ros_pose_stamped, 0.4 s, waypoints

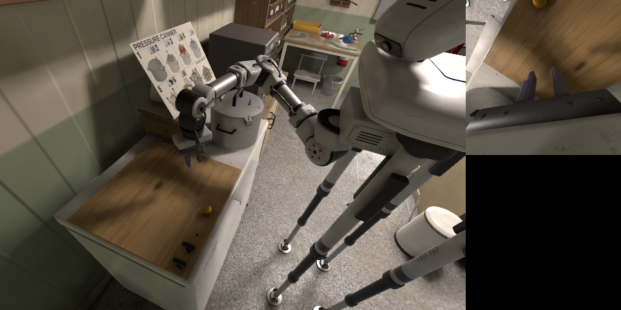R 642 170 1001, 1 0 -100, 56 83 0, 30. Base. Camera 380 608 1528, 20 -69 -69, -93 -36 9
pose: {position: {x: 0.6415, y: 0.1701, z: 1.0006}, orientation: {x: 0.292, y: 0.957, z: 0.000, w: 0.004}}
gripper: {position: 0.0299}
base: {forward: 0.0000, left: 0.0000, turn_left: 0.000}

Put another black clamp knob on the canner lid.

pose: {position: {x: 0.5798, y: 0.3064, z: 0.9623}, orientation: {x: 0.117, y: 0.993, z: 0.003, w: 0.002}}
